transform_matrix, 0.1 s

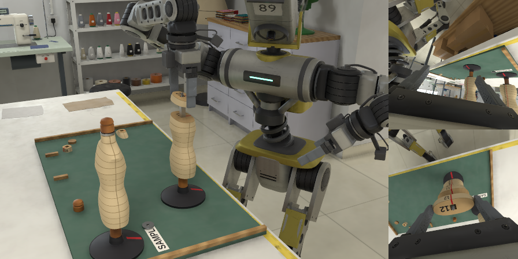R 418 -62 291, 0 0 -100, 51 86 0, 92. L 265 222 158, 1 -74 -67, 100 1 1, 105. Base. Camera 1236 532 613, -77 -52 -38, -56 83 0
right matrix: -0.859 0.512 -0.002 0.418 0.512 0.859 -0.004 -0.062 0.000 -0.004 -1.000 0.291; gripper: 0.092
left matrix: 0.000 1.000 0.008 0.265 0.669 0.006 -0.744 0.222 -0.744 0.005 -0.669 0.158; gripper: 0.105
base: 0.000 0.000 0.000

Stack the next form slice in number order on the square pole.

right matrix: -0.859 0.512 -0.001 0.418 0.512 0.859 -0.004 -0.062 -0.002 -0.004 -1.000 0.262; gripper: 0.082
